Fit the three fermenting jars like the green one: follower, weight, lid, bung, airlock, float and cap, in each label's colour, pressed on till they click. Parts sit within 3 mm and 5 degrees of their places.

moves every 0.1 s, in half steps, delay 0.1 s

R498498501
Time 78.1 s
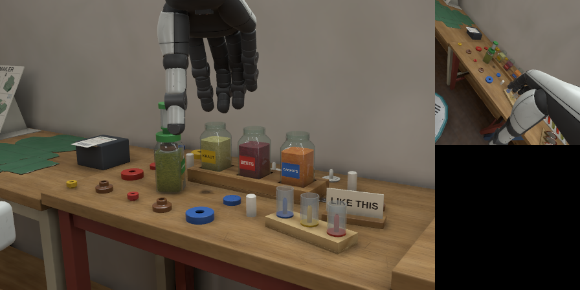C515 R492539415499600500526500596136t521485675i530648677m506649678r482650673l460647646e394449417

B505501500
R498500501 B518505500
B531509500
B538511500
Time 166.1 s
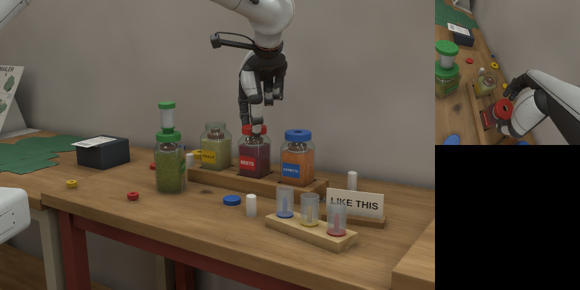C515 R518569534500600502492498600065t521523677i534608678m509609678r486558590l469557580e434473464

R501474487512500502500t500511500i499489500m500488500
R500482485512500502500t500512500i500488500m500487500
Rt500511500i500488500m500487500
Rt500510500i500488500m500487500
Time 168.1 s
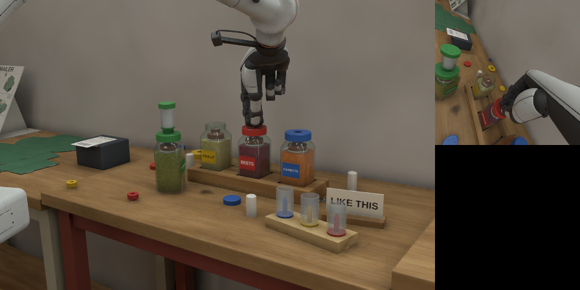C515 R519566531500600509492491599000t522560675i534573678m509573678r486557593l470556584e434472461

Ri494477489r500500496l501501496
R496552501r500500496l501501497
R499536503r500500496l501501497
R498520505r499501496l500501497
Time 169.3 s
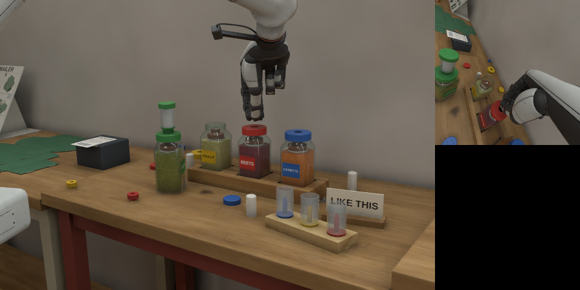C515 R519563532500600509492491599000t521564673i532576677m508575676r486557585l470557577e433472461

Rr500500503l500499505
Rr500500503
Rt500501500i500499500m500499500r500500503l500500502
R495488504500508500500t500496500i500504500m500503500r500500503
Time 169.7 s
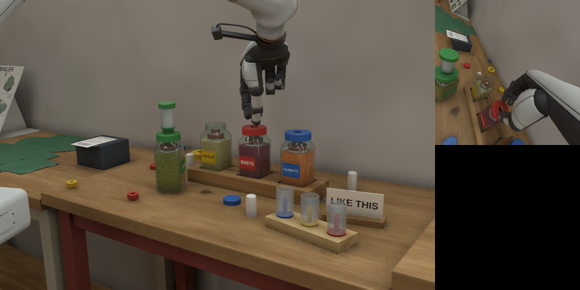C515 R519563532499600509492491599028t522542677i533591678m509591678r486557591l470555584e433472461

R490472513500520500500t500490500i500509500m500509500
R484466524500530500500t500484500i500515500m500515500
R479476532498534501500t500483500i500517500m500517500
R476488542498536501500
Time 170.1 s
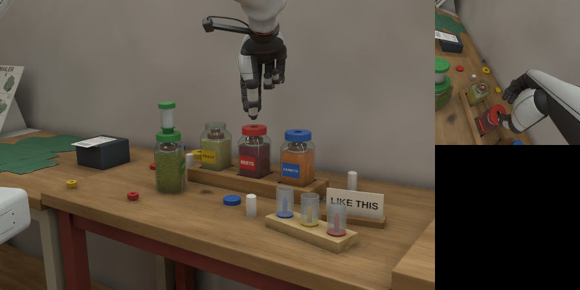C515 R517559535500600509506491599045t521534677i533599678m509599678r486557594l469556585e428467461

R473492550500536500500
R470496553499536498500
R470500555499536498500
R469506558500536500500
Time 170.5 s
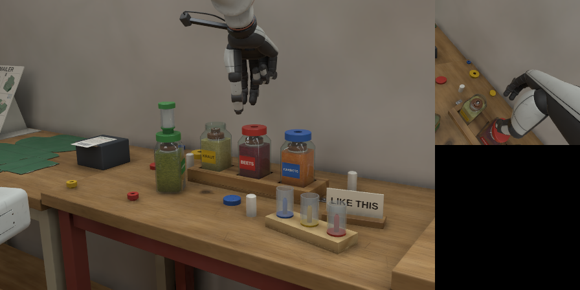C515 R512557545501600507533493594068t521522677i533611678m509611678r486557594l469556585e418462463

R467508558500536500500
R469508556499534498500
R471508552499530498500
R474510547499528498500
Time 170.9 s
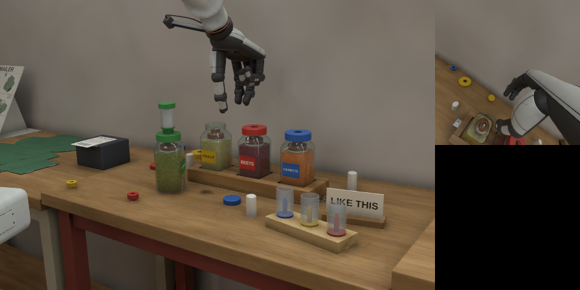C515 R506559558501600506557494582068t521522677i533611678m509611678r486557594l469556585e412459467

R475512545500526500500
R474514543500524500500
R475514545500526500500
R476514546500528500500
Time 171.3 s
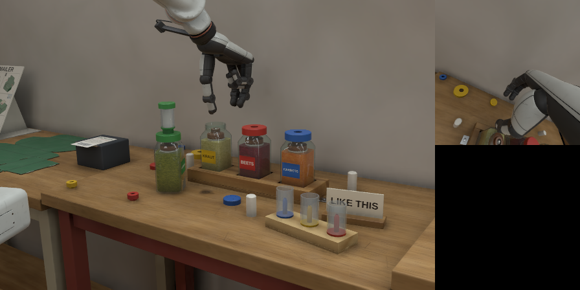C515 R501562568502600505573495568068t521522677i533611678m509611678r486557594l469556585e409460473

R476516546500528500500
R473522550500530500500
R471524552498532501500
R471530557498536501500
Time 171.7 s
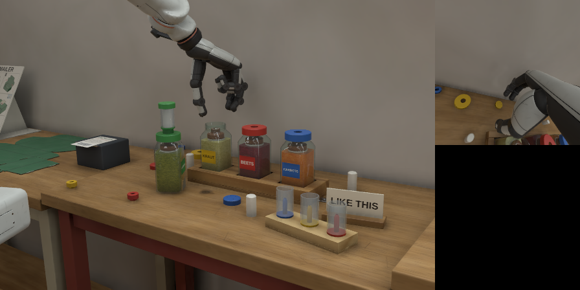C515 R496567579502600504586496551068t521522677i533611678m509611678r486557594l469556585e408463480

R472532559499538498500
R469538558499538498500
R470542555500536500500
R473548550499536503500
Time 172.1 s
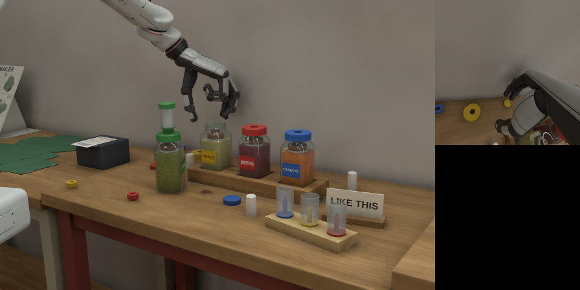C515 R490574592503600502597497525068t521522677i533611678m509611678r486557594l469556585e407472494

R474552547498536501500
R477560544498534501500
R481570538500534500500
R486568525501528502500
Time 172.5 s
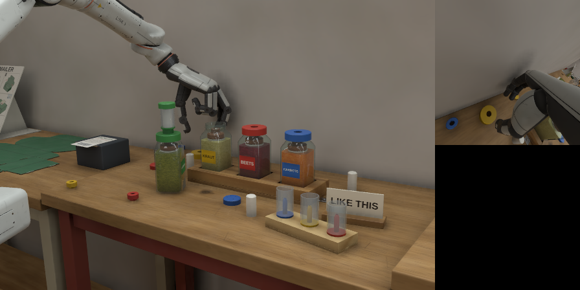C515 R484586602502600500600498498068t521522677i533611678m509611678r486557594l469556585e407488509

R492556512500518500500
R498532501500508500500
R499514498
hold
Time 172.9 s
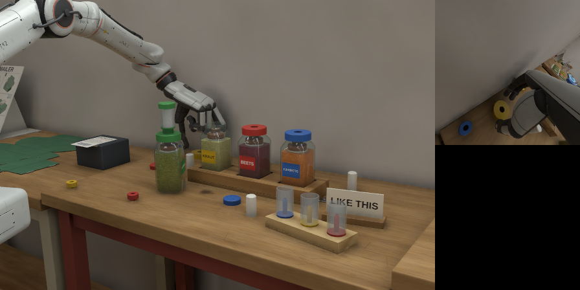C515 R482598606502600499598498482068t521522677i533611678m509611678r486557594l469556585e408502516

hold
hold
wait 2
R501498497
hold
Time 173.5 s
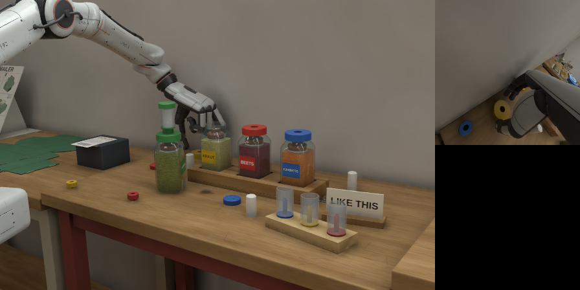C515 R482598606502600499598498483068t521522677i533611678m509611678r486557594l469556585e408502516

hold
R499500498
R501510497500502500500
R501522497
R499526498
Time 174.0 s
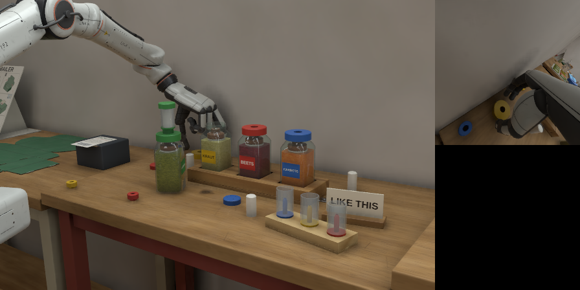C515 R483599606502600499598498482068t521522677i533611678m509611678r486557594l469556585e408503517

R499518498
R499508498
Rt500505500i500497500m500497500
Rt500507500i500491500m500492500
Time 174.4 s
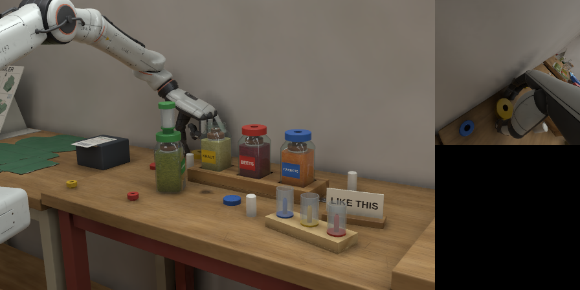C515 R483603606502600500598498482068t521522677i533611678m509611678r486557594l469556585e409505517

Ri500489500m500490500
Ri500494500m500495500
Rt500505500i500497500m500496500
Rt500501500m500499500
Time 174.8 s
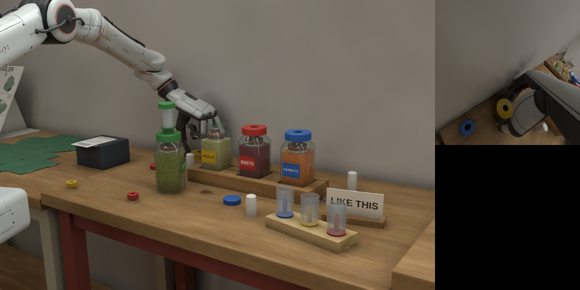C515 R483603606501600500598499482055t521525677i533602678m509602678r486557594l469556585e409505517

Rt501508499i500495499m500497499r499500498l501500498
Rt501515497i500492498m500494498r500500496l501500496
R501500497t501519497i499491498m500493498r500500496
R501492497m500493498r500500496l501501496
R500480496499498498500t501518497i499491498m500491498r500500496l501501496
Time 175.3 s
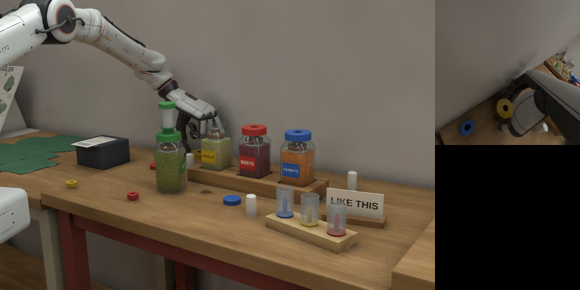C515 R483603606501600500598499482051t521528676i534599678m509601677r486557590l470556582e409505517

R500462494501486497500r500500496
R502448488502476499500r500501496l500501497
R504444477500470500500r500501496l500501497
R505446470500464500500
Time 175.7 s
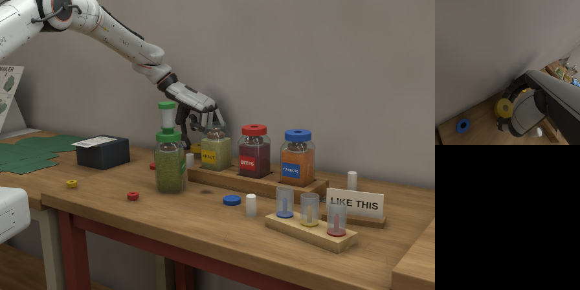C515 R483597605502600500600498491051t521528677i534599678m509600678r486557586l470557578e408497513

R506450465500462500500t502518497r499501496l500501497
R508450462500464500500
R508454460500464500500r499501497l500501497
R509456458500462500500r500502498l500501498
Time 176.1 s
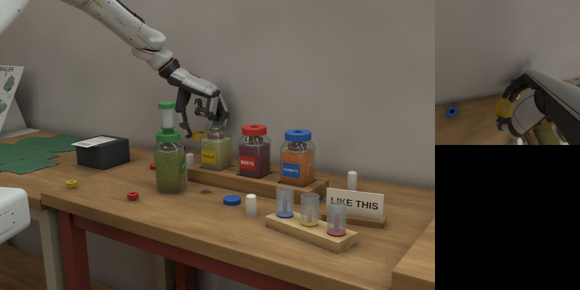C515 R485586598502600500598498519051t521528677i534599678m509600678r486558581l469558574e407480502

R509458458500464500500
R509460458500464500500
R510464455501464502500r499502499
R510466455499464503500
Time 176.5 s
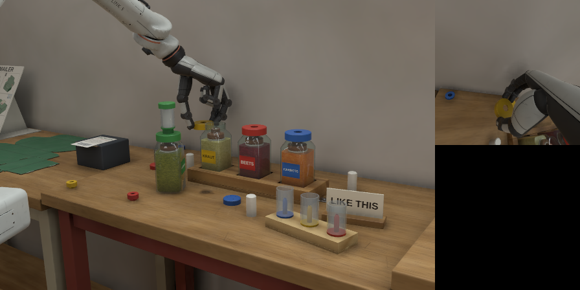C515 R487577589503600501588497547051t521528677i534599678m509600678r486560579l469560572e407469490

R509466458499466503500
R508470460501468502500
R508474462500470500500
R507476465500472500500
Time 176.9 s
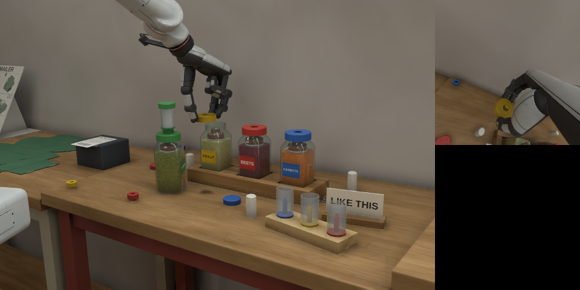C515 R489570580502600501573498568051t521528677i534599678m509600678r485561579l469560572e407463480

R507476465499472503500
R508476462499470503500
R508476460501468502500
R508478460501466502500
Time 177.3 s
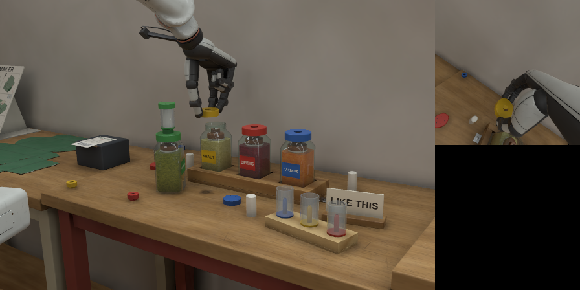C515 R491565572502600501556498583051t521528677i534599678m509600678r485561579l469560572e408460474

R507478458501464502500
R507480458499462503500
R507482458499462503500
R508486460499462503500
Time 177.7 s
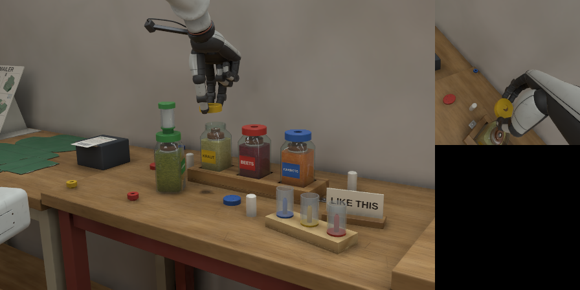C515 R493561564502600502531498595051t521528677i534599678m509600678r485561579l469560572e410459469

R508490460499464503500
R507496463500464504500
R505500464500462504500
R504510468499462503500
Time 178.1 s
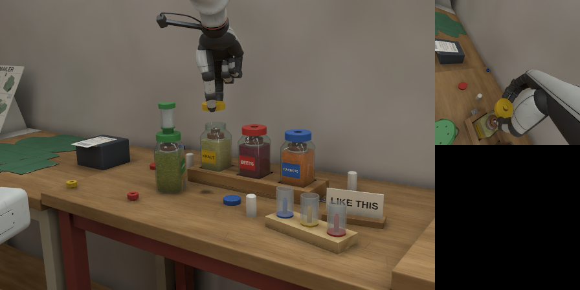C515 R495558555502600502504498600051t521528677i534599678m509600678r485561579l469560572e415461467

R505520474499464503500
R502530484497472503500
R499530492497484503500
R497520497
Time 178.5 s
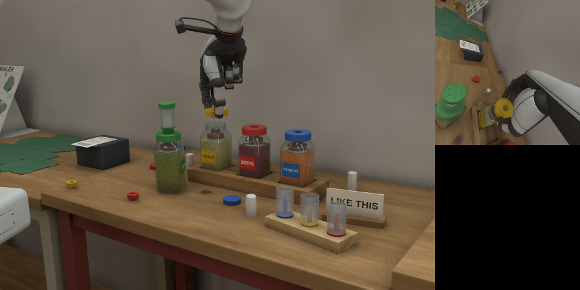C515 R496562550500600502478498597051t521528677i534599678m509600678r485561579l469560572e423466468

hold
R497498499500500500500
R497498499
hold
R497500497507500501500
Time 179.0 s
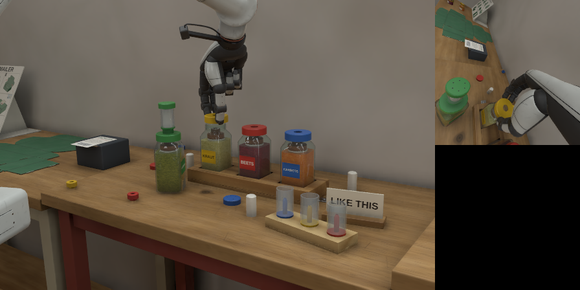C515 R496565550500600502475498597051t521528677i534599678m509600678r485561579l469560572e424467469

R497500493514500503500
R499502492516500502500
R498502494514500503500
R497502497
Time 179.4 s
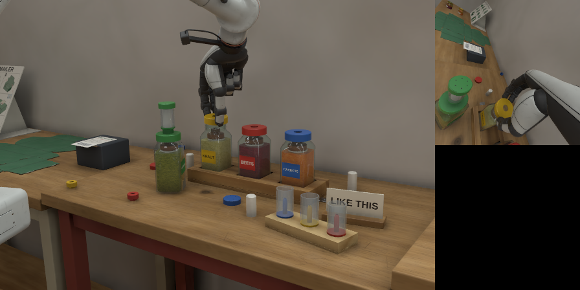C515 R496566550498600510475490596051t521528677i534599678m509600678r485561579l469560572e425467467

R496500501
R496502506495500498500
R496506506485500495500
R495510504483500496500
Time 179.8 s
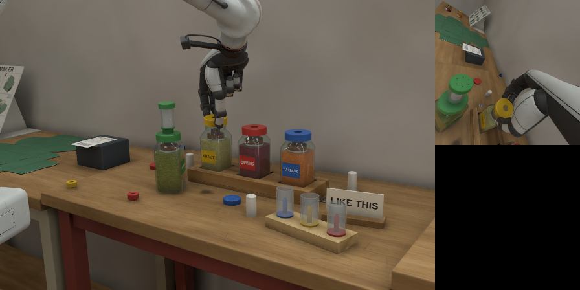C515 R495567550498599511475488596051t521528677i534599678m509600678r485561579l469560572e425467467

R497514503488500496500
R498512501494500496500
hold
hold
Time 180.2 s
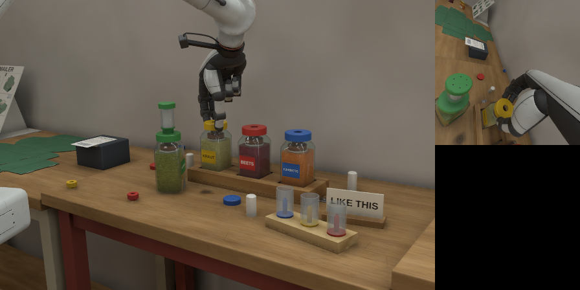C515 R495570550500600502475498597051t522528677i534599678m509600678r485561579l469560572e425468470

R499498498500500500500
hold
Rt501516497i498492499m500493498
Rt501507499i499497499m500497499
Rt500499500i500501500m500501500
Rt500499500m500501500
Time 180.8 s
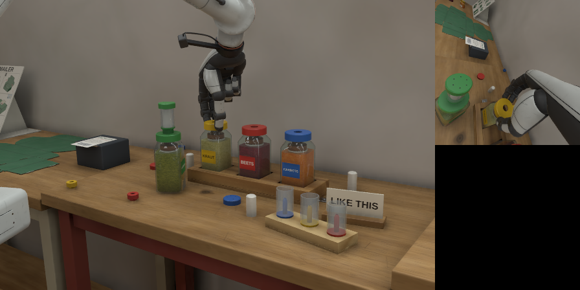C515 R495569550501600502475499597051t522527677i534599678m509600678r485561579l469560572e425468470

Rt500498500i500502500m500502500
Rt500498500i500502500m500502500
Rt500496500i500505500m500505500r500500501l500500501
Ri500507500m500506500r500499502l500499502
Rt499499500m500505500r500497509l501497507
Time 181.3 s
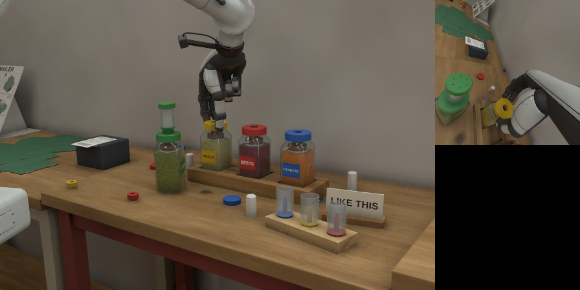C515 R495570550501600502475499597058t522524677i534603678m509604678r485561579l469560572e425468470

Rr500498506l501498505
Rr501496507l501498507
R497490497503500501500t500501500r501498505l501499506
R499480496505500502500t500503500i500499500m500499500r500499507l501499506
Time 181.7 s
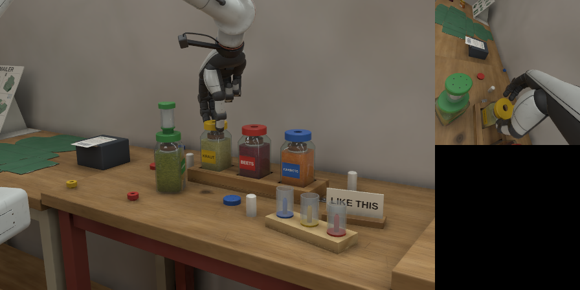C515 R495570550501600502475499597065t521523677i534609678m509609678r486558587l469557579e425468470

R501474491508500503500t500508500i500493500m500493500
R503478486510500503500t500512500i500488500m500488500
R502486488508500503500t500512500i500488500m500488500r500501501
Rt500511500i500488500m500488500
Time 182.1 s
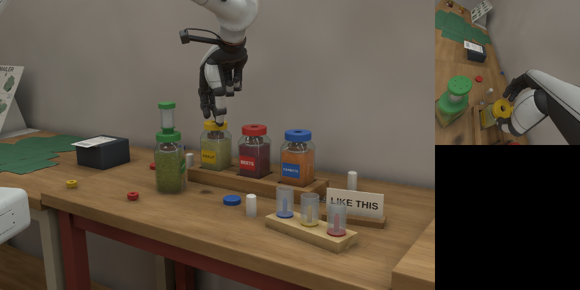C515 R496565549499600507475493597052t521530677i534602678m509602678r486557593l470556585e424467467

Rt500510500i500488500m500488500
Rt500503500i500495500m500495500
R497496499t500504500i499495500m500495500
Rt500504500i499495500m500495500
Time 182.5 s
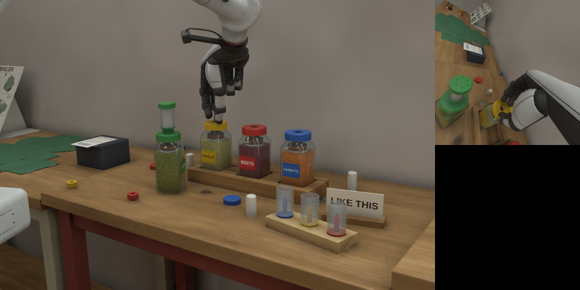C515 R496565549498600508475491596025t521542677i534588678m509588678r486557594l470556585e425467467

Ri500495500
Rt500505500i500495500m500495500
Rt500505500i500495500m500495500
Rt500505500i500495500m500495500
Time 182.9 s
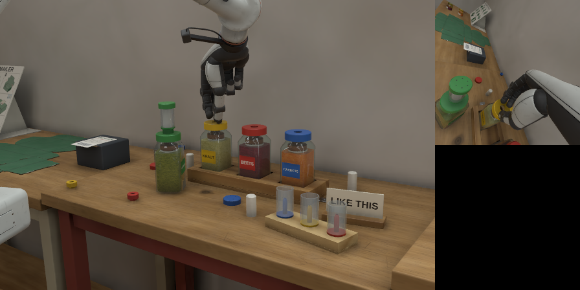C515 R496565549498600508475491596016t522546677i534584678m509583678r486557594l470556585e425467467

Rt500505500i500495500m500495500
Rt500505500i500495500m500494500
Rt500505500i500495500m500495500
Rt500506500i500496500
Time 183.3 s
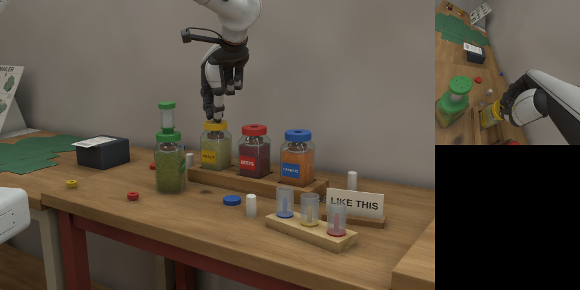C515 R496565549498600508475491596004t522552677i534578678m509577678r486557594l470556585e425467467

R497504499t499506500
R497512499t500504499i500498499m499498499
R499522496t501516494i498491497m499492496r500500497l501500498
R499534496t503527488i496487494m499487493r500500496l501500496
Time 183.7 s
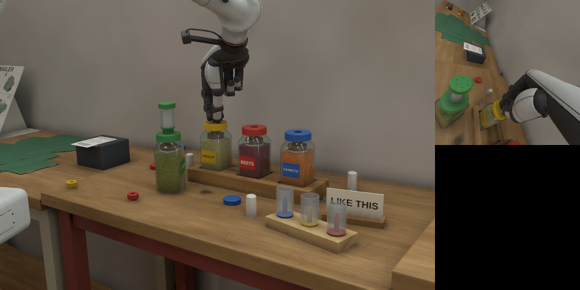C515 R496565549498600508475491596000t522557677i534574678m509574678r486557594l470556585e425467467

R497548497t506545476i494477489m498479487r500500496
R495560498r500500496l501501496
R494562500t505541477m497481488r500500496l501501496
Rr500500496
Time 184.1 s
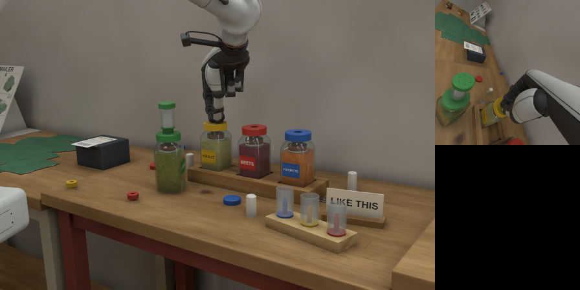C515 R496566547498600509476491597000t521563674i530574678m508571676r486557589l470556581e425467467

R497548503t507541478m498480488r500501496l500501497
R498532505r500501496l500500497
R498518505r499501496l500501497
R498504505r499501496l500501497
